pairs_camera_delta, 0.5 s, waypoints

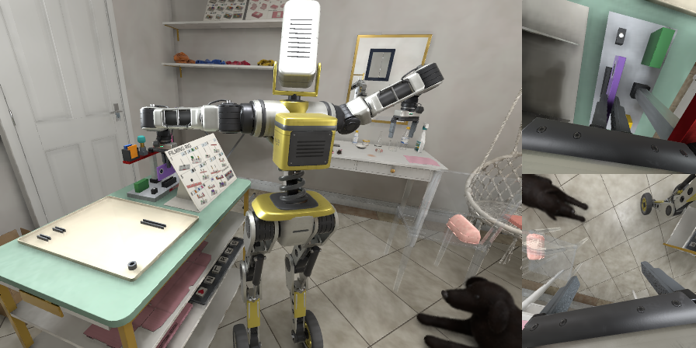R 698 -193 1163, -4 93 37, -97 5 -24, 110. L -485 -45 1207, -4 93 36, -96 -14 25, 8. Base. Camera 560, 4 -93 -37

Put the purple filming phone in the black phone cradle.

R: position x=+0 y=+0 z=-1 | L: position x=-1 y=+12 z=+6 rotation rx=+0.3 ry=+0.0 rz=+0.1 grip=-8 | base forward=+0 left=+0 turn_left=+0.0
